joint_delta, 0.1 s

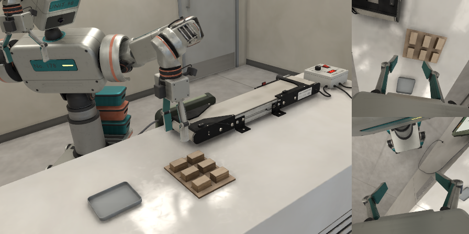R joints 145 10 -75 99 -91 126 -125, 343 6 1154, 0 0 -100, 0 100 0, 144. L joints -21 116 39 78 -108 116 100, 561 611 992, 0 0 -100, 72 70 0, 80. Torso joints 176. Camera 1432 829 1485, -87 -21 -44, -20 98 -8

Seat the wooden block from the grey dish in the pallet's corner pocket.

R500500500500500500500501 L506507497493501509492500
